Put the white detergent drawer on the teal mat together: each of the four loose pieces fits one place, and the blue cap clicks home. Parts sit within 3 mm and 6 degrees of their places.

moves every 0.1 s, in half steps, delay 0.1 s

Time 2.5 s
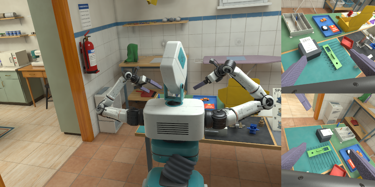C523 R586636596458559570574478563128e665651539 L511657636571562533566458437128e416670592

hold
B500500498
B499500493
B497500486
B495500478
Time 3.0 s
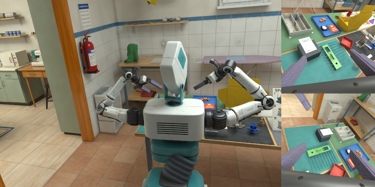C523 R587636595459559570575478562128e665651538 L513657636572562532565458436128e417670593

B494500471
L502500499 B493500464
R502500499 B492500458
B491501451
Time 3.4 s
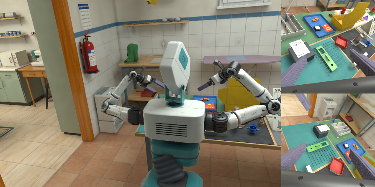C523 R594636586466559574581478555128e665651524 L524657634574562525558458430128e423670600

B490501446
L500500500 B489501441
B488500436
B487501431
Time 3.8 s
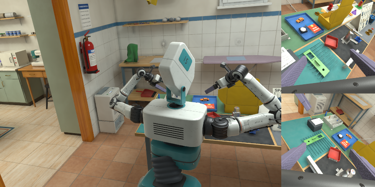C523 R604636570479559578589478540128e664651497 L543657629577562512546458421128e437670612

B486501427
R499500498 L500500500 B485501424
B485501421
B485501419
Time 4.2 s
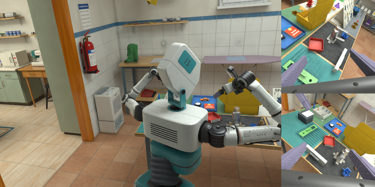C523 R612636545498559581596478519128e654652462 L566657617578562494527458413128e459670624

B484501418
B484501418
B484501417
B484501417
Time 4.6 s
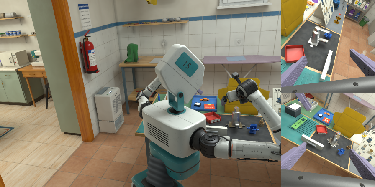C523 R615636517518559579597478494128e635652426 L588657598574562475504458409128e486670632

B485502418
B485502421
B485501423
B486501426
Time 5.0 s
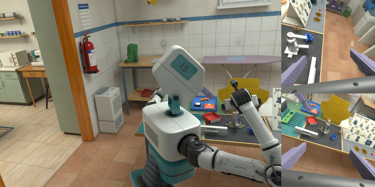C523 R610636490537559572593478471128e607652397 L605657575566562457482458411128e514670633

B487501429
R501500502 B487501434
B488500438
B489500443
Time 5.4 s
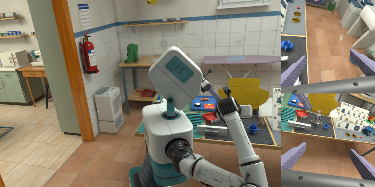C523 R601636468551559563585478452128e577652377 L614657552555562444463458417128e538670628

B491500449
R501500502 B492501455
B493501461
R501500502 B494500468
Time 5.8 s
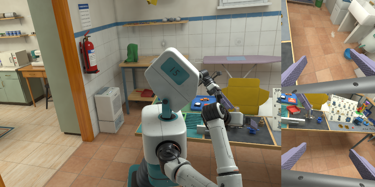C523 R592636454560559554576478439128e554652367 L617657535546562437451458423128e555670621

L499498503 B495500475
B496500482
R501500502 B498500489
L501500502 B499500496
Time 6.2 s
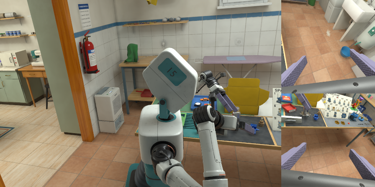C523 R587636448564559550572478434128e541651363 L617657528542562434446458427128e562670616

B496500496
B489500491
B481500484
B474500477
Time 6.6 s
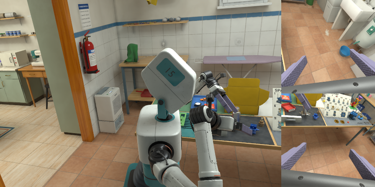C523 R583636446565559548571478433128e536651363 L615657525540562433444458428128e562670615

L499500498 B467501471
B461501465
B455502460
B450502456
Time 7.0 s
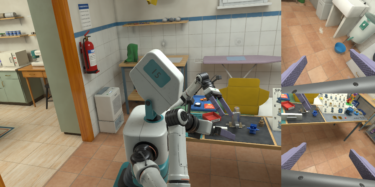C523 R563636441569559542564478426128e511651362 L603657516534562429438458434128e559670611

B445503451
B441503447
R497500499 B437503444
B434503441
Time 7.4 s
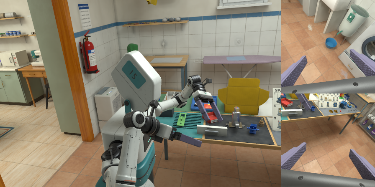C523 R529636436575559531552478417128e468651366 L580657504522562425428458444128e552670605

B431504439
B430504438
L500500500 B429504437
B429504437
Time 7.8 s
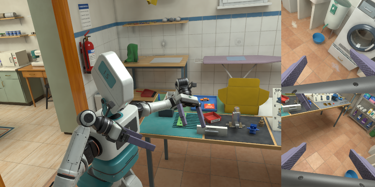C523 R488636437579559517535478409128e415652379 L551657495508562422419458458128e542670599

B430504437
B431504439
B433504441
B436504443
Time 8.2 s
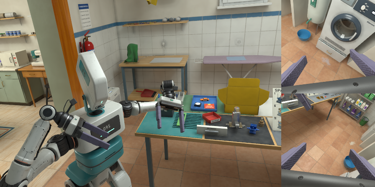C523 R447636446581559501517478404128e364652403 L520657491493562422413458475128e531670595

L501500502 B440503446
B445503451
R502500499 B450502455
B455502459
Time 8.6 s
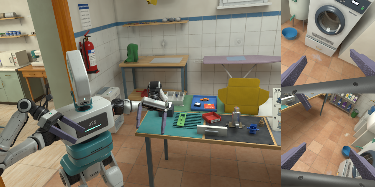C523 R414636460580558488502478403128e325652432 L493657492481562424410458489128e521670593

B460501465
R502500499 B466501471
B473500476
B481500482
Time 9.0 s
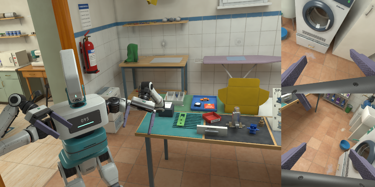C523 R395636471579558480492478403128e301651454 L477657496473562426409458498128e514670593

L503500501 B488500489
R504502499
L502502499 B494500506
L501502497 B485500518
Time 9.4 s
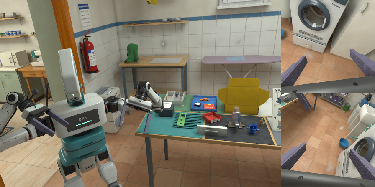C523 R391636475578559478490478403128e295651462 L473657498471562427409458500128e511670595

B472499531
L500496506 B461498543
R499498503 B451498554
R501498502 L501500502 B444497563
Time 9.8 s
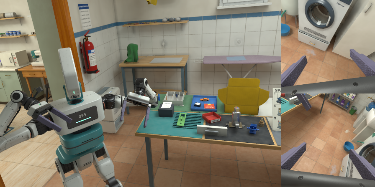C523 R393636487580559487500478402128e298651464 L473657518479562425410458491128e503670614

L499498504 B439496569
B436496572
B436496573
B437496572
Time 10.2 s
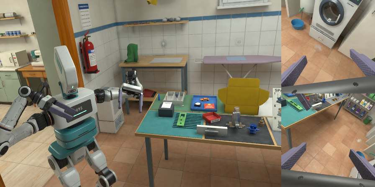C523 R394636515581559504520478405128e307651471 L465657562495562422414458472128e476670660

B441496568
B447496561
B455497552
B465499541
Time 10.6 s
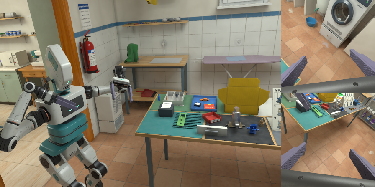C523 R390636540579559519539478411128e313651480 L450657600511562422421458455128e440670700

R501502497 L501502497 B476500528
B487500515
R501502496 L503502495 B499500507
B511500511
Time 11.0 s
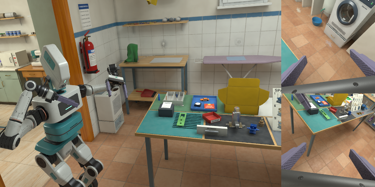C523 R387636548577559525545478414128e315651484 L443657613517562423424458450128e421670715

B522500523
B532501537
B541502549
R505500503 L503502501 B549503558
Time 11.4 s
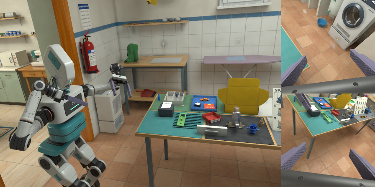C523 R403636549575558532552478418128e332651480 L453657619523562425429458443128e423670717

B555503566
L501502502 B560504571
B563504574
L501500502 B564505575
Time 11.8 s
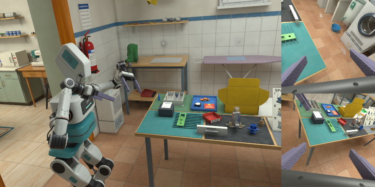C523 R440636560566559546568478430128e382651477 L474657638538562431442458430128e424670728

B562505574
B559504570
B554503563
B547502555
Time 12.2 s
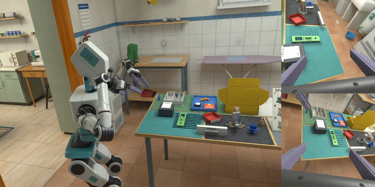C523 R476636579554559560582478447128e438651486 L493657663552562441459458419128e424670739

B538502546
B529501535
L497498499 B519501522
R497500497 L499498496 B508500509
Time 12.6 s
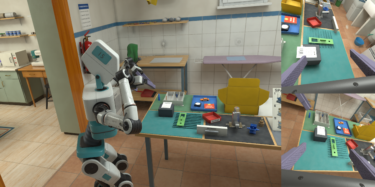C523 R495636593546559566588478458128e473651498 L501657679559562448469458415128e422670746

R496500495 L499498496
hold
hold
L503502501
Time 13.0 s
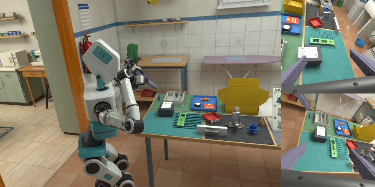C523 R495636593546559567588478458128e476651499 L501657679560562449470458414128e422670747

hold
hold
R500500500500500500460 L508512520504494499460
R500500500500500500460 L516524543508488498460
R500500500500500500460 L521536562510484497460
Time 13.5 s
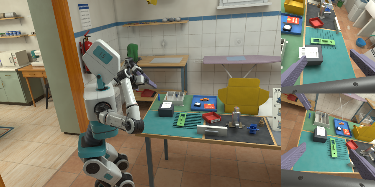C523 R496636593546559567588478458128e476651499 L502658681561562451471459413128e421670747

L526544578513480496500
R500500500500500500460 L530552591517476495460
R500500500500500500460 L530556597517474493460
R500500500500500500475 L526558599517474493460
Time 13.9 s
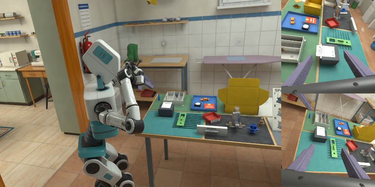C523 R496636593546559567588478459067e476652499 L508668697569565466483469406088e411671750

L524558599519474494460
L522560598519472494460
L520560598519470494477
L516562598519470494500
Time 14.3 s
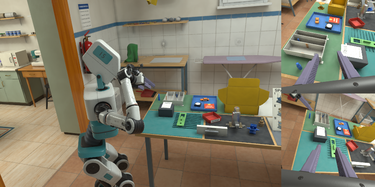C523 R496636593546559567588478459042e476652499 L513681719576564489502482402048e398669751

L511564595519470492500
L506560586519472492500
L505556572517476495500
L512554551511482496500
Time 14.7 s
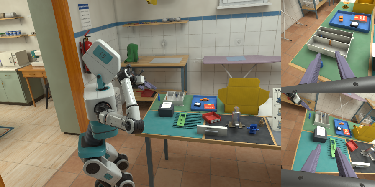C523 R496636593546559567588478459042e476652499 L516694739579560515522495403042e392666751

L518548530506490498500
L520538517
L518526509
L509514501
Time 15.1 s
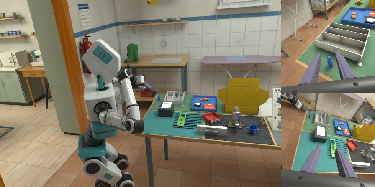C523 R496636593546559567588478459042e476652499 L519705747578557525530500405042e394671751

L502504499
hold
hold
L507514502
